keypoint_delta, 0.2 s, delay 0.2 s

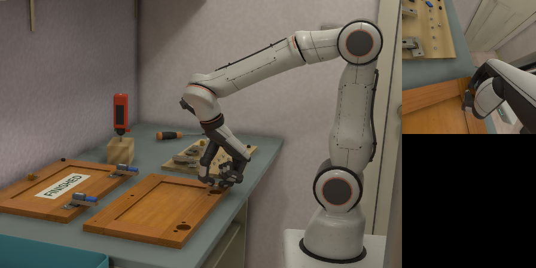R 59 568 1511, -23 97 -10, 87 25 43, 3, tips 25 49 155, 25 85 157, 9 62 104, -14 58 92, -30 56 83. Camera 1391, 1 26 96, 100 -3 0

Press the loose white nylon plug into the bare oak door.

R483497490528509513537503517t499500500i500500500m500500501r500500501l500499501
